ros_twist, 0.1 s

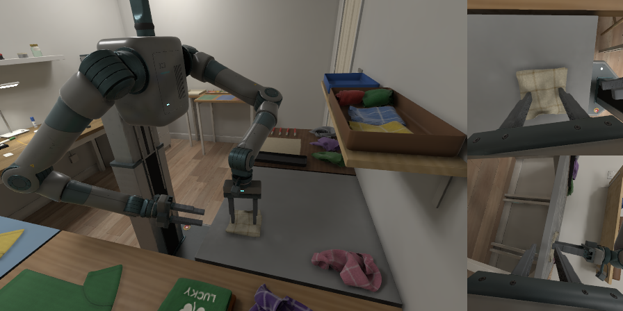R 249 -175 764, 93 25 -26, 25 7 97, 47. L 421 -159 775, 0 0 -100, -99 -15 0, 70. Camera 591 -769 1377, -27 85 -46, 96 28 -5

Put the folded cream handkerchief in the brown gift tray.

right_twist: {linear: {x: 0.000, y: 0.000, z: 0.000}, angular: {x: 0.00, y: 0.00, z: 0.00}}
right_gripper: {position: 0.047}
left_twist: {linear: {x: -0.017, y: 0.007, z: 0.009}, angular: {x: 0.02, y: -0.07, z: 0.70}}
left_gripper: {position: 0.070}
